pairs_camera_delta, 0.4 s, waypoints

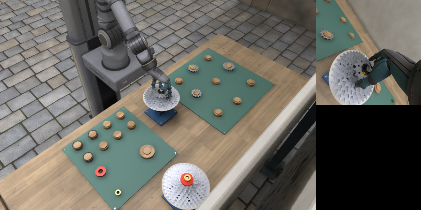R 16 -61 1029, -2 69 72, 82 42 -38, 49, tips 13 -2 104, 12 83 106, 5 37 57. Base. Camera 892, 1 -64 -77

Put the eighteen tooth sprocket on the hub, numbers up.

position x=+0 y=+4 z=+5 rotation rx=+0.1 ry=+0.1 rz=+0.0 grip=-14 thumb thumb_x=+0 thumb_y=+5 thumb_z=+1 index index_x=+0 index_y=-5 index_z=+0 middle middle_x=+0 middle_y=+0 middle_z=+0 | base forward=+1 left=+1 turn_left=+0.0
